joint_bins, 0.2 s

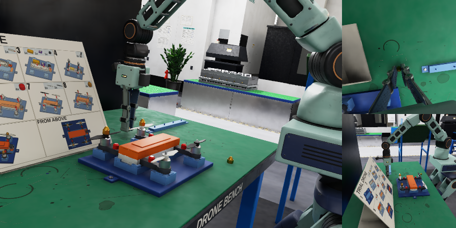R joints -28 45 -26 94 25 47 -13, 560 89 35, 1 0 -100, 8 -100 0, 15. Torso joints 345. Base. Camera -10 855 287, 47 -86 -21, -85 -50 13

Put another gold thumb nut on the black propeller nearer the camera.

123 121 120 126 127 139 129 20 128 128 128 128
